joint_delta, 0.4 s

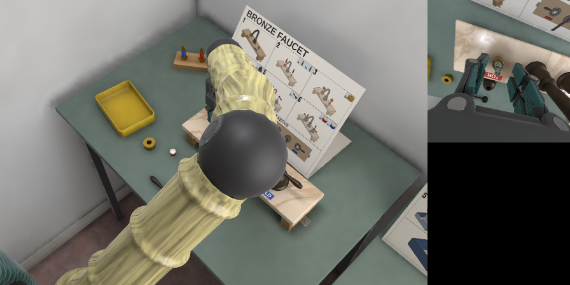R joints 151 33 13 106 -42 -57 52, 706 -357 147, 0 0 -100, -50 -87 0, 48. Torso joints 497. Camera -14 -563 1129, 54 18 -82, 29 -96 -1

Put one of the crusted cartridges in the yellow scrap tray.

R487499496507490521507500
